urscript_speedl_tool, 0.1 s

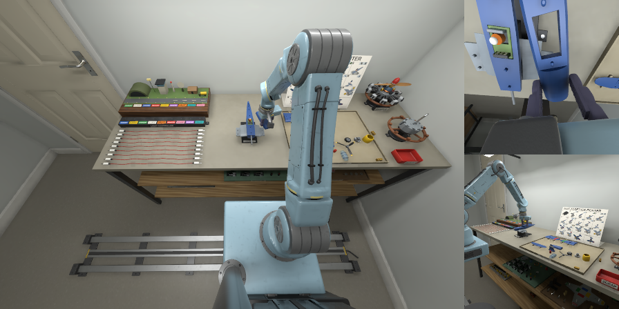R 159 596 561, 0 100 0, 94 0 33, 39. Base. Camera 722, 0 85 53, 100 0 0

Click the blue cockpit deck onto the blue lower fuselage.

speedl(in_tool([0.008, -0.161, -0.041, -0.01, 0.04, 0.75]), a=5)
rq_move(252)
set_base([0.000, 0.000, 0.00])
